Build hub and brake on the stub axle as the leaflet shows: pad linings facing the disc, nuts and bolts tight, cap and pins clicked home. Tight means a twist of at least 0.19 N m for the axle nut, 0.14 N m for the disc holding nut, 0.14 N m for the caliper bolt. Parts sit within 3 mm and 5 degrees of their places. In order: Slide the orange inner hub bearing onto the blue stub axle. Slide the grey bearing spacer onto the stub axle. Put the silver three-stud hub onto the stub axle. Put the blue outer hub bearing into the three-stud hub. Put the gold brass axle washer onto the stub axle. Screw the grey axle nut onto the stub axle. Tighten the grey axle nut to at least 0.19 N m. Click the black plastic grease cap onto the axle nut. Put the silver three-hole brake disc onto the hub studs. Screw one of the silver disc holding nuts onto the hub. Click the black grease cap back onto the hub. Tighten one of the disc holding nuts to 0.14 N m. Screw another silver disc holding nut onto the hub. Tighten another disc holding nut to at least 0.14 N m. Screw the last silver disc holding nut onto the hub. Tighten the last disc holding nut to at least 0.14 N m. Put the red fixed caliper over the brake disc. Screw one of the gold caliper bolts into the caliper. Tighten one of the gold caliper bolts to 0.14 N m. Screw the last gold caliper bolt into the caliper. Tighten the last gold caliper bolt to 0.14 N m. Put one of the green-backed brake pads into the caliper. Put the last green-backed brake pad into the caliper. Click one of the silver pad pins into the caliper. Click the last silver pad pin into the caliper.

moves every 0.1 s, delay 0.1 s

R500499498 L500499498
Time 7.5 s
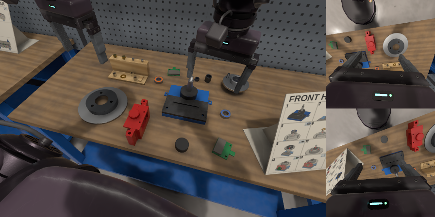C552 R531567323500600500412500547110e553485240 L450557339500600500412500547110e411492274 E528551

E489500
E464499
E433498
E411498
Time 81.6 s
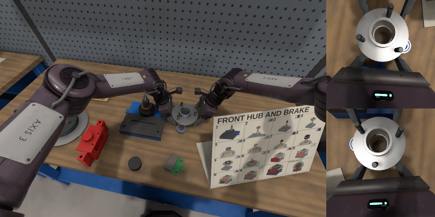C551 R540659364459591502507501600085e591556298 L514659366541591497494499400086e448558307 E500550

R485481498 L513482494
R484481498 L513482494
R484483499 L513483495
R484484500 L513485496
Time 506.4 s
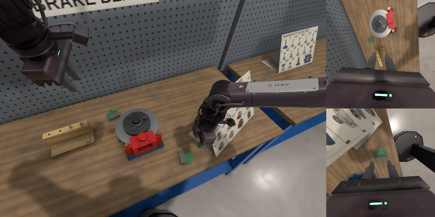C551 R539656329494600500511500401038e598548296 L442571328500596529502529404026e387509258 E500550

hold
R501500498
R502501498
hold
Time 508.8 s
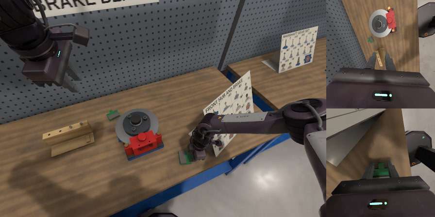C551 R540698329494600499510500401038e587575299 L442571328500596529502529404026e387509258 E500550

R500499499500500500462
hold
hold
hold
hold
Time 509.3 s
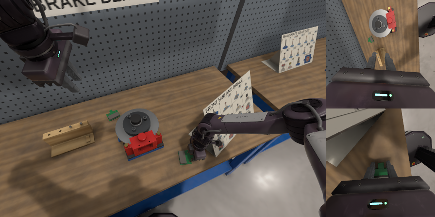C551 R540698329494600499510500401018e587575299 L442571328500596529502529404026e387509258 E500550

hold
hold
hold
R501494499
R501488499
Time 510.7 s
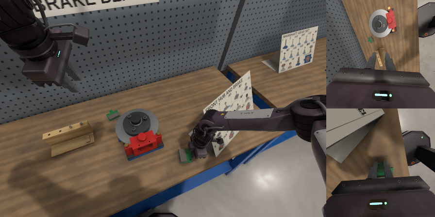C551 R539692329494600499508500400017e589572298 L442571328500596529502529404026e387509258 E500550

R475491488500518500500e490504504
R466488485500525500500e486506505
R458486482500532500500e483511504
R453485479500536500500e476514505
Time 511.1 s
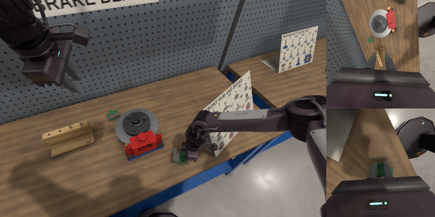C551 R527688324495600501476500403017e584575300 L442571328500596529502529404026e387509258 E500550

R450483478500538500500
R449483478500538501500
R450483479500538501500
R452484480501537501500
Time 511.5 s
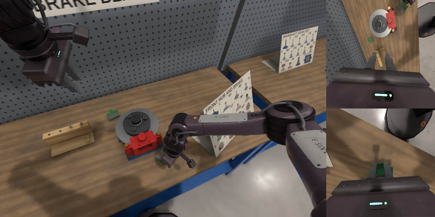C551 R505682315497600504427500432017e571582301 L442571328500596529502529404026e387509258 E500550

R457489483501533501500e462512500
R465495488501527501500
R479502497501516501500
R491507503501507501500
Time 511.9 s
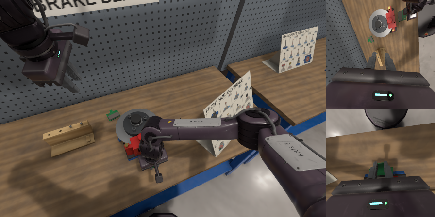C551 R487679309499600506404500471017e558587301 L442571328500596529502529404026e388509258 E500550

R499505504
hold
R501499499
hold
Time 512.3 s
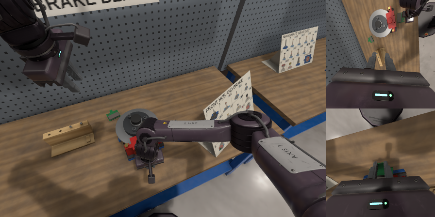C551 R486681310498600506403500474017e557588300 L442571328500596529502529404026e387509258 E500550

hold
R499500501502500500500
R498501504503500500500
R498501505
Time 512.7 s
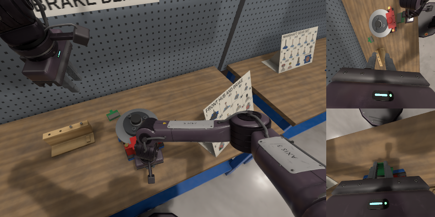C551 R485681311499600508403501474017e556588300 L442571328500596529502529404026e388509258 E500550

R498500506502501501500
R497499505
R497498503
R497498500
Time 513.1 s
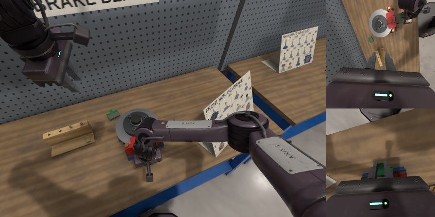C551 R483682314498600510403500475017e554588300 L442571328500596529502529404026e387509258 E500550

R497498498501499500500
R497499499500497500500
R499499500500495501500
R500498502500494501500
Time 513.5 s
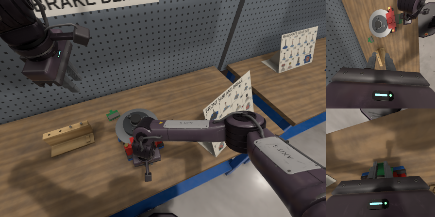C551 R483682314499600510403501474017e553588300 L442571328500596529502529404026e387509258 E500550

R501498503499492500500
R501499503499492500500
R501499502500493500500
R500499502500495501500
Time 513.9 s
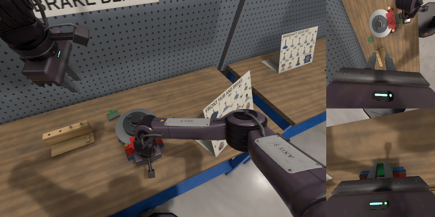C551 R484682316498600508406501465017e554586301 L442571328500596529502529404026e387509258 E500550

R498499503499497501500
R497499505
R497500506
R496500506
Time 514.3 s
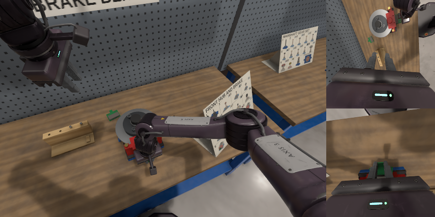C551 R484682318498600507407501462017e553586301 L442571328500596529502529404026e387509258 E500550

R496500507501499501500
R496500508
R496500508501499501500
R495500509
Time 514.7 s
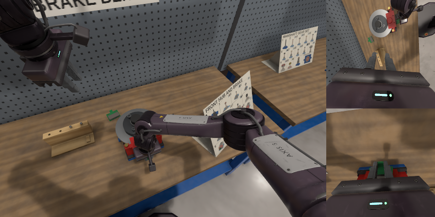C551 R482682322498600508408501462017e551586301 L442571328500596529502529404026e387509258 E500550

R494500511502500501500
R494500512
R494501512
R494501511
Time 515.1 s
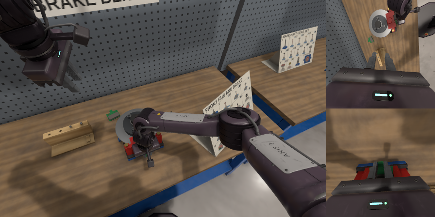C551 R481682327498600509408501462017e547585302 L442571328500596529502529404026e387509259 E500550

R495501509e493497500
Re495497501
hold
hold
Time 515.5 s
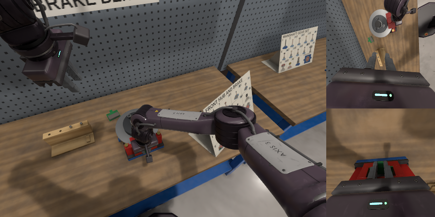C551 R479682330498600509408502462017e546584302 L442571328500596529502529404026e387509259 E500550

hold
R501499499
hold
hold
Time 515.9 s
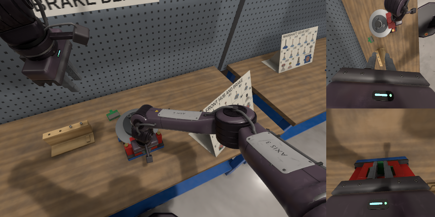C551 R480682329498600509408501462017e546584302 L442571328500596529502529404026e387509258 E500550

hold
R501498498
hold
hold
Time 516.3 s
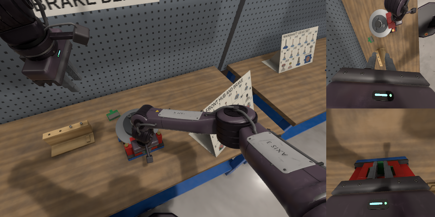C551 R480682329497600509408501462017e547584302 L442571328500596529502529404026e388509258 E500550

hold
R501499499500500500510
R500501499
R499502500
R499502500501500501500
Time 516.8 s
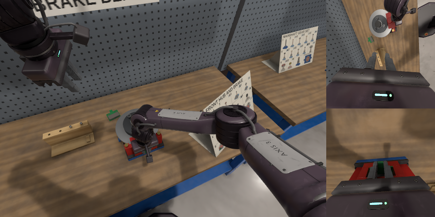C551 R479682329498600509408501462017e546584302 L442571328500596529502529404026e387509259 E500550

hold
hold
hold
hold
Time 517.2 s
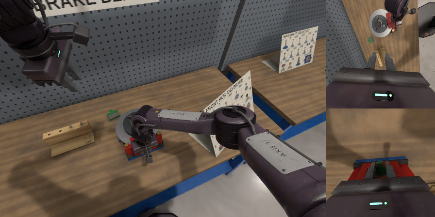C551 R479683329497600509408501462027e546584301 L442571328500596529502529404026e388509258 E500550

hold
hold
R501498499
R502497499
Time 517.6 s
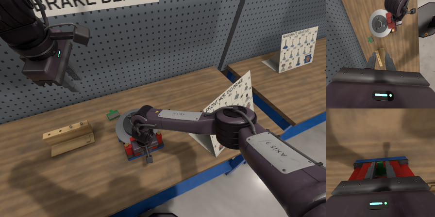C551 R479682329497599510408501462027e546584302 L442571328500596529502529404026e388509258 E500550

R501497500
hold
R500499500
hold
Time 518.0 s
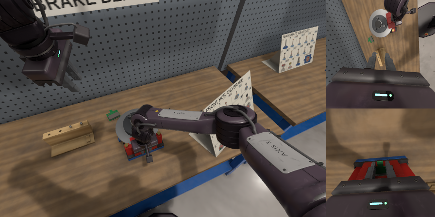C551 R479682330497599510408501462027e546584302 L442571328500596529502529404026e388509258 E500550

R501499500
hold
hold
R504499492
R507498484
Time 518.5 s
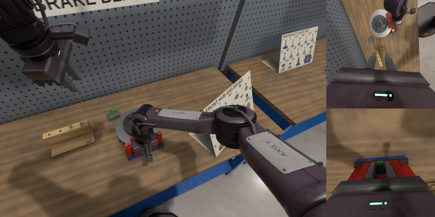C551 R480682329497599510408501462027e547584302 L442571328500596529502529404026e388509258 E500550

R508491482
R509482485
R510471491500501500500
R513463499500502500500
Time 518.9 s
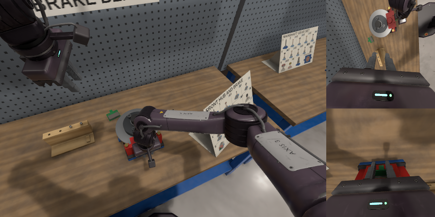C551 R483674323497599510407501462027e554582303 L442571328500596529502529404026e388509258 E500550

R520459513501504500500e519473510
R528458523502506500500e522463511
R531457527502507500500e524458509
R532457526502507501500e523455506
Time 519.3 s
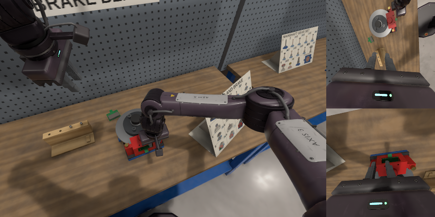C551 R494656332497599513405501470027e565567307 L442571328500596529502529404026e388509258 E500550

R532456523502508501500e523458502
R532455520502508500500e523460499
R533455516502507500500e525460494
R535454513502507501500e527460490
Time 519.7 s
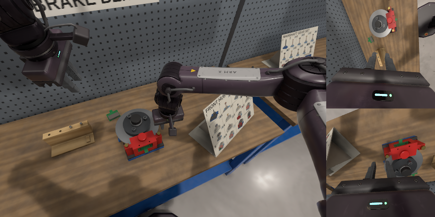C551 R507636341498599517402501481027e576549306 L442571328500596529502529404026e387509258 E500550

R536453509502508501500e526458486
R536452505503508501500e523454482
R536453501503508501500e524459478
R536453497502508501500e525465475
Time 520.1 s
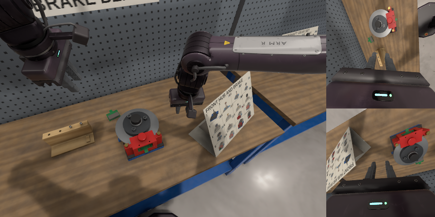C551 R523615344498598521400500493027e588530297 L442571328500596529502529404026e387509258 E500550

R537454493502507501500e524467471
R537455489502507501500e524470467
R536455484502507501500e524473463
R535456481502508501500e522476461
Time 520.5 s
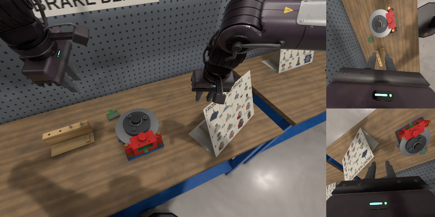C551 R539595340499597525400498504027e600516282 L442571328500596529502529404026e387509258 E500550

R534457479502507501500e521481460
R533458478502507501500e519484459
R530463480502506501500e516490464
R525470483502505500500
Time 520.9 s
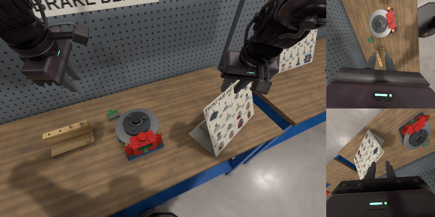C551 R553578331499596528401495514027e610510264 L442571328500596529502529404026e387509259 E500550

R518479488501504500500
R511485492
R505492496
hold
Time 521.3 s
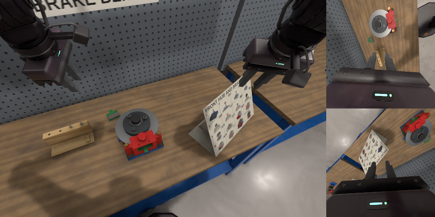C551 R558571328500596529402494518027e613510258 L442571328500596529502529404026e387509259 E500550

R500500499
hold
hold
R500503498e498502501 L500503498e501504502
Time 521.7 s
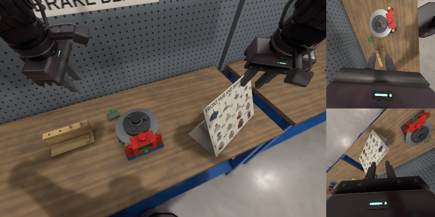C551 R558571328500596529402495518027e613510258 L442571328500596529502529404026e387509259 E500550

R500510498e498509501 L500510498e501510502
R500516499e499516501 L500516499e501516502
R500521499e500520502 L500521499e501520502
R500524499e500522503 L500525499e500522502
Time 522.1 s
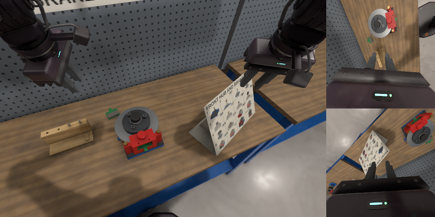C551 R558572328500596529402495518027e613510258 L442572328500596529502529404026e387510259 E500550

R500524499e500522502 L500524499e500522502
R500521499e499521502 L500520498e501521502
R500520498e499521502 L500520498e501521502
R500519498e499520501 L500520498e501520502
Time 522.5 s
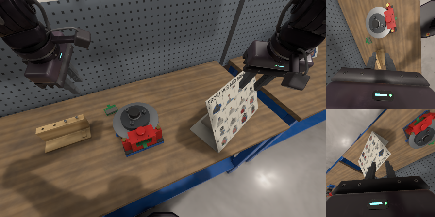C551 R558573328500596529402495518027e613511258 L442573328500596529502529404026e386510259 E500550

R500519499e499519501 L500519499e501520502
R500519499e499520502 L500519499e501520502
R500519499e499520502 L500520499e501519501
R500519499e499520501 L500520499e501519501
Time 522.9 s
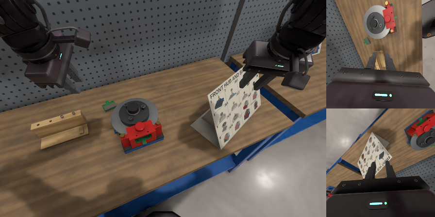C551 R558572328500596529402495518027e613511258 L442573328500596529502529404026e387510259 E500550

R500519498e499520501 L500518498e501520501
R500516498e498519500 L500515498e502519501
R500509498e498513500 L500509499e502513500
R500503499 L500503499
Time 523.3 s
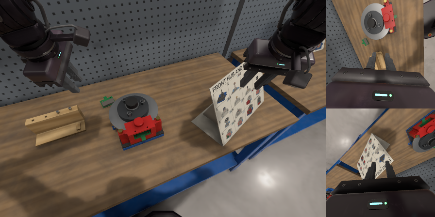C551 R558571328500596529402495518027e613510258 L442571328500596529502529404026e387509259 E500550

hold
hold
hold
hold
L498506504500495499500
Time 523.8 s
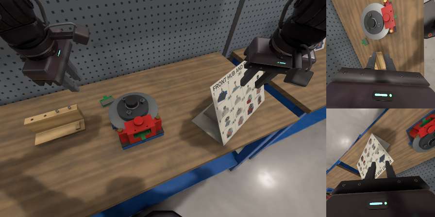C551 R558571328500596529402495518027e613510258 L442571328500596529502529404026e387509259 E500550

L496514511501489498540
L494523520502482497540
L492530528502476495540
L489538534503470494540
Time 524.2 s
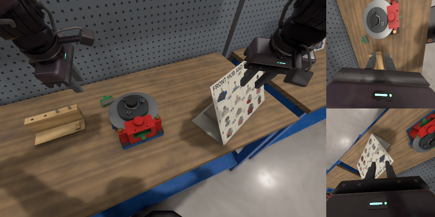C551 R558571328500596529402495518027e613510258 L440579335497595530523530407026e388512265 E500550

L488542538505466494540
L488544539506465493540e512512530
L488544538506465492537
L487544539507466492500
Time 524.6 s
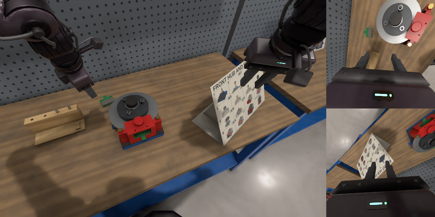C551 R558571328500596529402495518027e613510258 L435598352490594533568530433079e393517278 E500550

L487544540508466492500e512530532
L488543540508466492500e512537532
L488544539508466492500e514540530
L488544539509466491500
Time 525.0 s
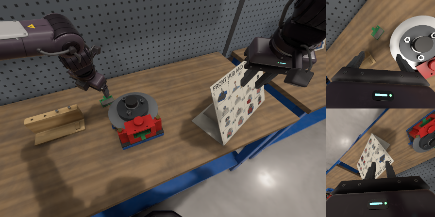C551 R558571328500596529402495518027e613510258 L429617370484592535595525479094e399532291 E500550

L488544539510466491500
L488543539511466491500
L489542538511468491500
L490538531510474493500
